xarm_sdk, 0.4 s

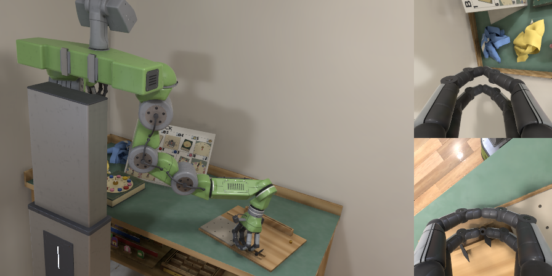R 268 -502 829, -21 15 -97, 57 82 0, 0, tips 18 -8 130, 18 4 130, -18 11 130, -18 -13 130. L 530 424 1190, 52 1 -85, -84 17 -51, 0, tips 19 4 146, 18 -5 145, -18 -5 146, -18 4 146. Base. Camera -1028 -926 1816, 84 40 -37, 46 -88 9
right.set_servo_cartesian([268.3, -501.8, 828.8, 179.8, -15.0, 145.4])
right.set_gripper_position(0)
right.move_thumb(18.4, -7.8, 130.2)
right.move_index(18.4, 4.4, 130.3)
right.move_middle(-18.4, 11.3, 130.2)
right.move_ring(-18.4, -12.9, 130.4)
left.set_servo_cartesian([530.2, 424.4, 1189.9, -148.9, 5.3, -98.0])
left.set_gripper_position(0)
left.move_thumb(18.7, 4.3, 146.3)
left.move_index(18.4, -4.7, 145.3)
left.move_middle(-18.4, -4.7, 145.8)
left.move_ring(-18.4, 4.4, 145.9)
base.move(0.0, 0.0, 0.0)

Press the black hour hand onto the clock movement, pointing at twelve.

right.set_servo_cartesian([268.6, -501.8, 835.9, 179.7, -15.1, 145.3])
right.move_thumb(18.4, 2.9, 122.6)
right.move_index(18.4, -12.1, 118.4)
right.move_middle(-18.4, -5.6, 119.2)
right.move_ring(-18.4, 4.1, 119.4)
left.set_servo_cartesian([530.1, 424.8, 1189.8, -148.9, 5.3, -98.0])
left.move_thumb(18.6, -25.6, 126.3)
left.move_index(18.4, 34.5, 116.2)
left.move_middle(-18.4, 34.3, 115.8)
left.move_ring(-18.4, -34.6, 115.9)
base.move(0.1, 0.1, 0.0)
